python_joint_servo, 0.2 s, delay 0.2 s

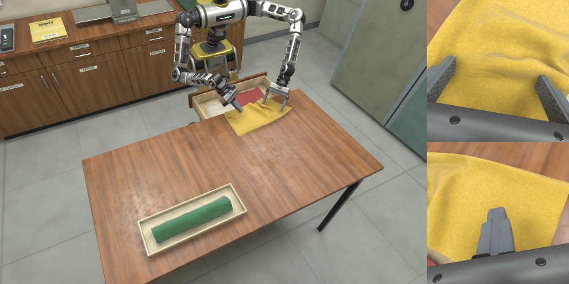R joints 25 22 -22 99 38 -63 171, 564 -125 862, 63 43 -64, 57 -82 1, 0. L joints 98 23 -140 78 -27 14 -51, 570 84 817, 33 -51 -79, -84 -54 0, 100. Torso joints 392. Base. Camera 1465 -711 1845, -59 28 -76, 42 91 1
right.servo_j([0.431, 0.375, -0.385, 1.725, 0.656, -1.108, 2.981])
right.gripper.move(0.000)
left.servo_j([1.715, 0.395, -2.440, 1.354, -0.474, 0.249, -0.897])
left.gripper.move(0.100)
torso.move(0.392)
base.move(0.000, 0.000, 0.000)

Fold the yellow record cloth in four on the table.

right.servo_j([0.430, 0.215, -0.305, 1.568, 0.578, -1.070, 2.843])
left.servo_j([1.715, 0.393, -2.443, 1.353, -0.474, 0.251, -0.895])
torso.move(0.391)
